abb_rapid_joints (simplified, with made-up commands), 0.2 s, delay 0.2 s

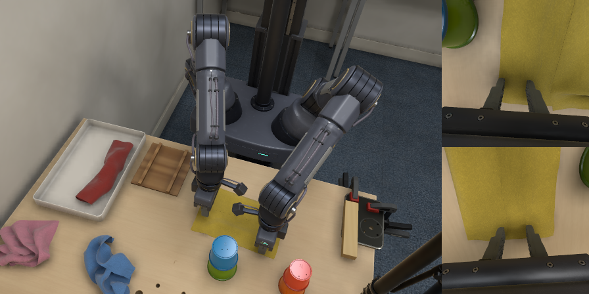R joints -41 47 -26 88 0 56 -69, 490 -38 33, 0 0 -100, 100 0 0, 34. L joints -10 44 0 84 -23 58 -67, 536 142 13, 0 0 -100, -100 0 0, 34. Torso joints 325. Base. Camera 1049 124 988, -63 -16 -76, -31 95 6
T_ROB_R: MoveAbsJ [-41.0,46.6,-26.4,87.6,0.0,56.3,-68.8], v10, fine, tool0;
T_ROB_R: g_MoveTo 33.7;
T_ROB_L: MoveAbsJ [-10.4,43.6,-0.4,83.7,-23.2,58.3,-66.5], v10, fine, tool0;
T_ROB_L: g_MoveTo 34.2;
Set_torso [325.4];
Set_base [0.0,0.0,0.0];

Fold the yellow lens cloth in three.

T_ROB_R: MoveAbsJ [-36.7,51.8,-25.0,78.1,0.4,59.8,-70.6], v200, fine, tool0;
T_ROB_L: MoveAbsJ [-10.4,43.7,-0.4,83.7,-23.2,58.3,-66.5], v10, fine, tool0;
Set_base [0.0,0.2,0.0];
